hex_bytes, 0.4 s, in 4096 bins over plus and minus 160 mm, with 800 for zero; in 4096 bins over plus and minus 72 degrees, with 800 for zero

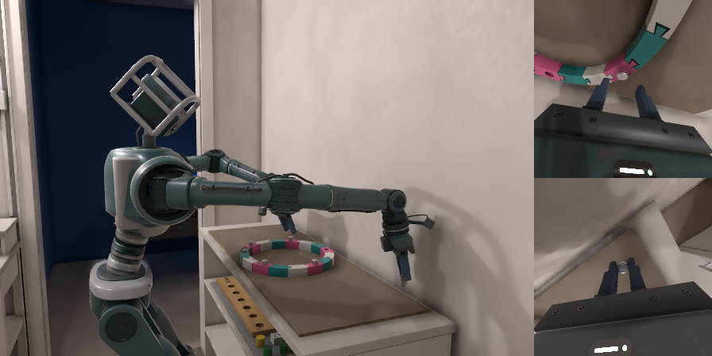R 376 418 1094, 23 97 0, -3 0 -100, 19. L 91 429 1598, 38 91 19, -46 0 89, 47. Base. Camera 512, 0 14 99, 100 0 0

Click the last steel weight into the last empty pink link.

66A40C751800800800E808E3A6F6DF88B7FE92F0C0800800800
